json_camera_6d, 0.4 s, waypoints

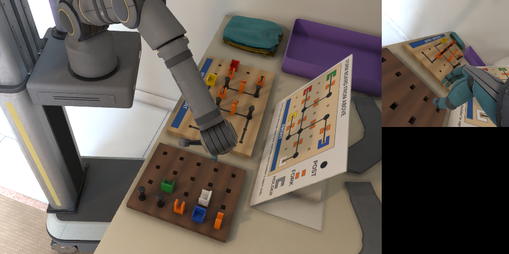R 72 66 889, -5 65 76, 35 -70 63, 39, tips 12 14 104, 18 65 105, 4 65 106. Base. Camera 1573, 6 -65 -76
{"arm": {"position": [0.072, 0.066, 0.889], "rotation": [-0.937, -0.294, 0.189, 0.346, -0.698, 0.627], "gripper": 0.039, "thumb": [0.012, 0.014, 0.104], "index": [0.018, 0.065, 0.105], "middle": [0.004, 0.065, 0.106]}, "base": [0.000, 0.000, 0.000]}

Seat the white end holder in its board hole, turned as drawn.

{"arm": {"position": [0.040, 0.150, 0.832], "rotation": [-0.942, -0.285, 0.176, 0.330, -0.700, 0.634], "gripper": 0.039, "thumb": [0.012, 0.013, 0.104], "index": [0.018, 0.065, 0.105], "middle": [0.004, 0.065, 0.106]}, "base": [0.000, 0.000, 0.000]}
